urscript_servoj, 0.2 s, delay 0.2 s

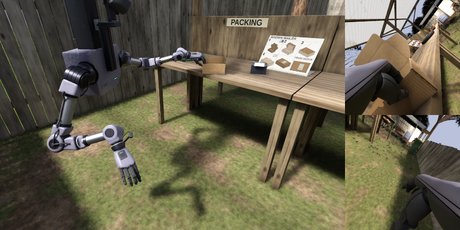R joints -21 26 129 -8 -81 59, 360 -410 649, 7 0 -100, 74 -67 5, 96, tips 15 -12 123, 26 105 124, 5 106 125, -16 106 122, -40 102 103. L joints 16 68 88 56 -33 -1, 595 662 917, 56 22 -80, -83 6 -56, 0, tips 15 -38 124, 21 -53 125, 5 -53 125, -12 -42 57, -28 -39 51. Torso joints 232. Base. Camera 718 -1014 1332, -21 85 -48, 97 22 -3
servoj([-0.3730, 0.4514, 2.2552, -0.1326, -1.4058, 1.0215]) # right
rq_move(0) # right
set_thumb([0.015, -0.012, 0.123]) # right
set_index([0.026, 0.105, 0.124]) # right
set_middle([0.005, 0.106, 0.125]) # right
set_ring([-0.016, 0.106, 0.122]) # right
set_little([-0.040, 0.102, 0.103]) # right
servoj([0.2752, 1.1830, 1.5392, 0.9697, -0.5824, -0.0189]) # left
rq_move(254) # left
set_thumb([0.015, -0.038, 0.124]) # left
set_index([0.021, -0.053, 0.125]) # left
set_middle([0.005, -0.053, 0.125]) # left
set_ring([-0.012, -0.042, 0.057]) # left
set_little([-0.028, -0.039, 0.051]) # left
set_torso([0.232])
set_base([0.000, 0.000, 0.0000])

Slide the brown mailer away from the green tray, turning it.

servoj([-0.3717, 0.4511, 2.2544, -0.1333, -1.4058, 1.0211]) # right
servoj([0.3783, 1.1710, 1.5183, 1.4627, -0.6988, -0.5271]) # left
rq_move(255) # left
set_thumb([0.018, -0.057, 0.117]) # left
set_index([0.020, -0.046, 0.122]) # left
set_middle([0.005, -0.044, 0.120]) # left
set_ring([-0.012, -0.043, 0.056]) # left
set_little([-0.027, -0.039, 0.051]) # left
set_base([0.000, 0.000, 0.0001])
